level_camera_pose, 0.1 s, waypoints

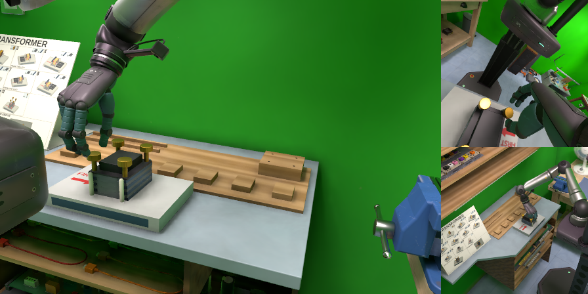R -216 234 613, 0 100 1, -47 1 -88, 34, tips 14 22 124, 24 71 125, 6 71 125, -10 40 65, -21 39 59. Base. Camera 361, 2 34 94, 100 -6 0
R446559403500600501453501412034t500500500i500500500m500500500r500500500l500500500 B500500500

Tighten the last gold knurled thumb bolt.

R446557403500600500475500403035l500500501 B500499500
